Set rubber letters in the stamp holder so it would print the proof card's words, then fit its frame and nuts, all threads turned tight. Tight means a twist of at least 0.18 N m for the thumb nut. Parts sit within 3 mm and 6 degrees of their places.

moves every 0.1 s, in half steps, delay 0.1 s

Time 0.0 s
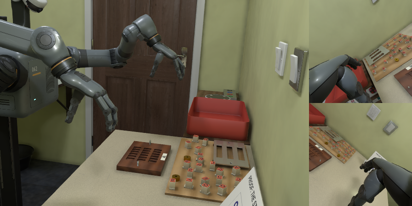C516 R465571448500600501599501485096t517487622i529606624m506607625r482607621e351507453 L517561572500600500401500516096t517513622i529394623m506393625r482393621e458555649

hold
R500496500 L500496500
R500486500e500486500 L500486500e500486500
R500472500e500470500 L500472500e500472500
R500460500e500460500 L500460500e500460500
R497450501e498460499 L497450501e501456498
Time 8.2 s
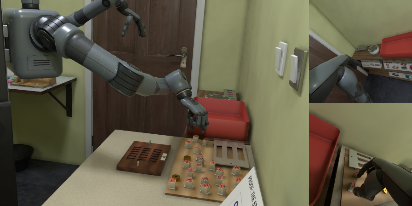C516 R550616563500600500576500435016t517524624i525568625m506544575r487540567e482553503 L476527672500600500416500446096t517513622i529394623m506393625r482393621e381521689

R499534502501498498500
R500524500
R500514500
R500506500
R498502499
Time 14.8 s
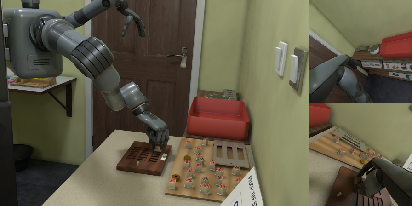C516 R510620531503600500587497451008t516530624i525564625m506545563r486543557e462531466 L476527672500600500416500446096t517513622i529394623m506393625r482393621e381521689

Rt500498500
hold
Rt500498500m500499503r500499503
Rm500500506r500498506
Rm500500506r500497507
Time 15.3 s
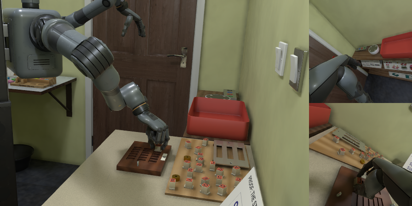C516 R510620531503600500587497451011t516528624i525566625m506544565r487542558e462531466 L476527672500600500416500446096t517513622i529394623m506393625r482393621e381521689

Rt501499500m500500506r500498506
Rm500500505
R500490500m500499505r500500502
R500480500
R500474500r500500501
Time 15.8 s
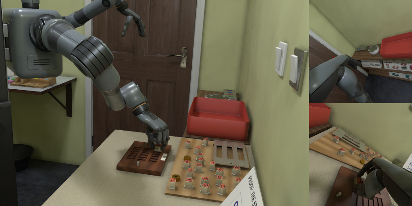C516 R510619531503600500587497451012t517527624i525566625m506544574r487540566e462530466 L476527672500600500416500446096t517513622i529394623m506393625r482393621e381521689

R501472498500502500500
R519476488500508500500
R540482476499514502500t500499500i500501500
R569486461501524503500
R592486445502534501500e517494512
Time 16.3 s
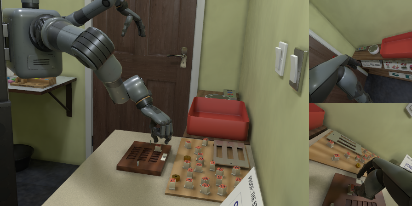C516 R516613527502600499583498444012t517526624i525566625m506543575r487540566e464524466 L476526672500600500416500446096t517513622i529394623m506393625r482393621e381521689

R602488441500536500500
R602490441499536502500
R602492441499536502500
R602496441500536500500
R599500442500536500500
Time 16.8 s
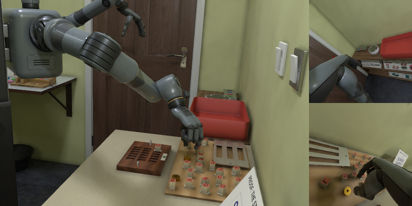C516 R544611511500600499559499419013t517526624i525567625m506543575r487540566e469532472 L476526672500600500416500446096t517513622i529394623m506393625r482393621e381521689

R600500440500538500500
R597504443500536500500
R589508447501532498500
R567508460501524498500
R543508475498516499500
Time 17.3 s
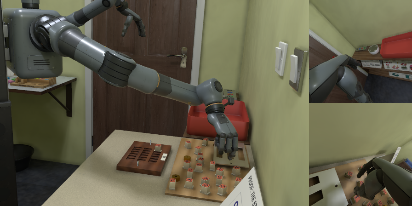C516 R570612496499600501530501405013t517526624i525567625m506543575r487540566e480543490 L476527672500600500416500446096t517513622i529394623m506393625r482393621e381521689

R522506487
hold
R500500500499500497500
hold
hold
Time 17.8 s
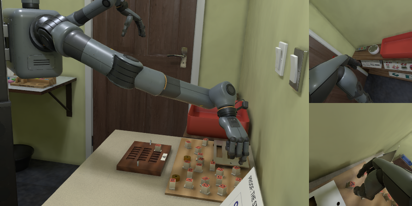C516 R574613493500600500525500403013t517526624i525567625m506543575r487540566e482544494 L476527672500600500416500446096t517513622i529394623m506393625r482393621e381521689

R505512504
R508524507500498500500
R506530506
R502530501
R500522500
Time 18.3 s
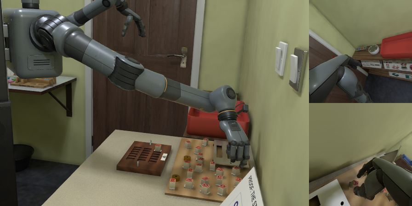C516 R576618495500600500525500403013t517526624i525567625m506543575r487540566e483547498 L476527672500600500416500446096t517513622i529394623m506393625r482393621e381521689

R500514500t500503500i500498500
R500506500t500505500i500495500
Rt500505500
Rt500505500i500495500
Rt500504500i500495500
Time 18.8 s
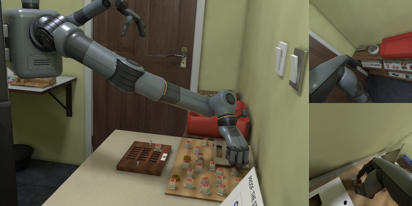C516 R576621494500600500525500403006t517530624i525563625m506543575r487540566e483548499 L476527672500600500416500446096t517513622i529394623m506393625r482393621e381521689

Rt500504500i500495500
Rt501505498i500495498m500500499
Rt501511497i499490496m500500497r500500498
Rt502516495i499486494r500500497
Rt502515495m500500497
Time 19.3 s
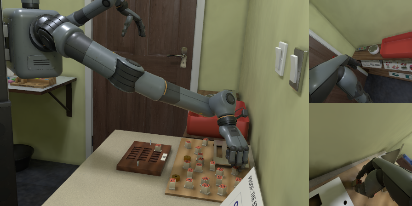C516 R576621494500600500525500403003t516532623i525560625m506543573r487540565e483548499 L476527672500600500416500446096t517513622i529394623m506393625r482393621e381521689

Rt503515495i499485494m500500497r500500497
Rm500500497r500500497
Rm500500497
Rm500500497r500500497
R500498500
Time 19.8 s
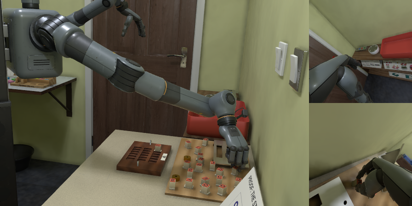C516 R576621494500600500525500403002t515533623i525560625m506544568r487540561e483548499 L476527672500600500416500446096t517513622i529394623m506393625r482393621e381521689

R500490500m500500497r500501497
R498480499e501486485
R498468499e499480478
R498460499500496500500t504515495m500501498r500501499e498480476
R486466497506484508500e489474460
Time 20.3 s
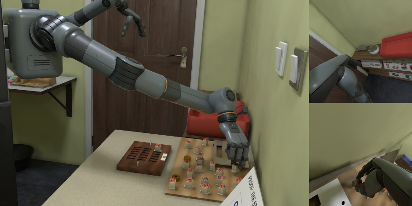C516 R576616494500600500526500403002t515534623i525560625m506544565r487541558e483545495 L476527672500600500416500446096t517513622i529394623m506393625r482393621e381521689

R469478498515466518500
R448484496527444525500r500501499
R433484497537426526500
R423486502541420521500
R417488507541418515500
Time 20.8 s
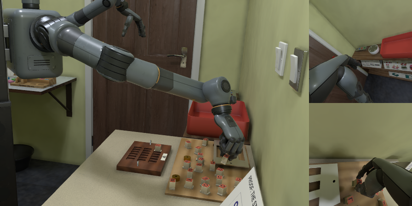C516 R562610494478596516564527428002t515534623i525560625m506545564r486543556e471531473 L476527672500600500416500446096t517513622i529394623m506393625r482393621e381521689

R415492512540422506500
R418492515539428499500e456398469
R422494517534436495500t505514496e475400493
R428496517531444492500e488410511 L499500502
R432498518525450490500 L500500500
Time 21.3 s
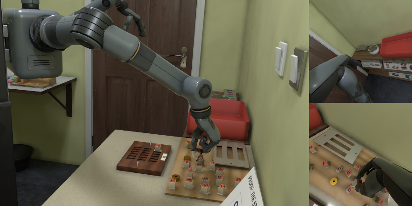C516 R539608498461588526591541495002t516533623i525560625m506545564r486543556e461505467 L476527672500600500416500446096t517513622i529394623m506393625r482393621e381521689

R436498518520456486500
R439498517516458484500
R446498515514464484500
R457496512509472486500e488482498
R466498507504478489500e481492487
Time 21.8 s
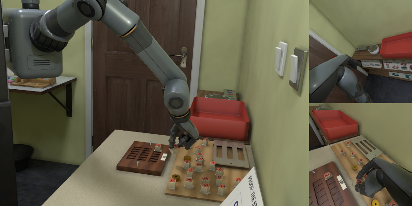C516 R523608503463589525590526536003t517533623i525560625m506545564r486543556e461491473 L476527672500600500416500446096t517513622i529394623m506393625r482393621e381521689

R468500508504480489500e480498484
R467502509504482489500e478500484
R466500511503482491500e476500483
R452500517501474485500e470496483
R427502525499460474500e459488483
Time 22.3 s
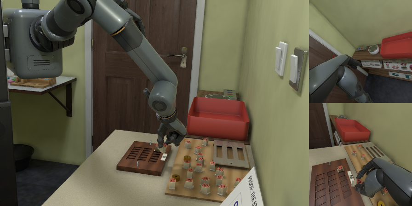C516 R513608505469593521583515553003t517533623i525560625m506545564r486543556e455490468 L476527672500600500416500446096t517513622i529394623m506393625r482393621e381521689

R409506536493452466500e447486481
R403508540488448462500e443488482
R410510538485452465500e453488488
R434514530484466473500e477488498
R462512518489480483500e499490504
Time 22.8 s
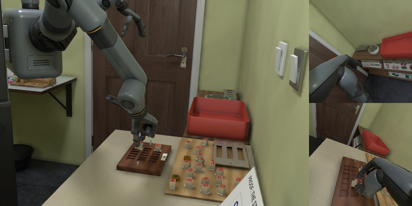C516 R491610514495600503555500584003t517533623i525560625m506545564r486543556e443487465 L476526672500600500416500446096t517513622i529394623m506393625r482393621e381521689

R484506509
R497502503500498500500
L500500500
R501500498500500500500
R501500496497502501500
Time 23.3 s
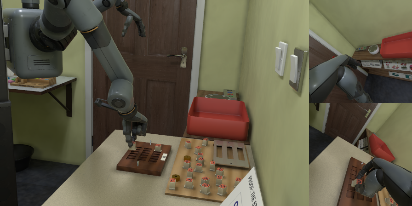C516 R488611516500600500549500587003t517533623i525560625m506545564r486543556e443486465 L476527672500600500416500446096t517513622i529394623m506393625r482393621e381521689

R503502497494502504500
R504508499491504507500
R504510501490504509500
R501510503492504510500
R502508501491506507500
